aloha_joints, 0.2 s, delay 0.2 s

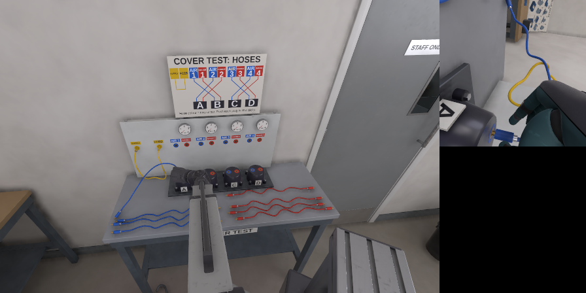R joints 57 76 65 72 -41 -151, 527 -515 959, 49 -69 -53, 84 53 8, 9, tips 14 29 121, 15 71 123, 6 35 83, -9 31 76, -18 30 69. Torso joints 699. Base. Head -64 35. Camera -9 90 1696, 35 -74 -58, -90 -43 0
[0.991, 1.332, 0.065, 1.251, -0.714, -2.635, 0.10, 0.014, 0.029, 0.121, 0.015, 0.071, 0.123, 0.006, 0.035, 0.083, -0.009, 0.031, 0.076, -0.018, 0.030, 0.069, 0.699, 0.000, 0.000, 0.000, -1.123, 0.615]

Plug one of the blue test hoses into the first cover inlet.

[0.990, 1.335, 0.046, 1.247, -0.715, -2.630, 0.09, 0.014, 0.028, 0.121, 0.015, 0.067, 0.123, 0.006, 0.037, 0.087, -0.008, 0.031, 0.078, -0.018, 0.031, 0.070, 0.699, 0.000, 0.000, 0.000, -1.123, 0.615]
